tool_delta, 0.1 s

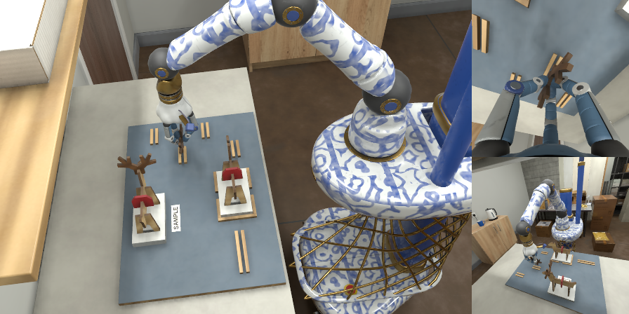R -204 926 866, 0 100 0, -100 0 -3, 2, tips 0 -12 146, 6 5 146, -6 5 146. Base. Camera 1858, -4 76 65, 100 6 0

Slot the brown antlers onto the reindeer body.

R519475462500501531498t500513493i486490490m513491491 B500500500
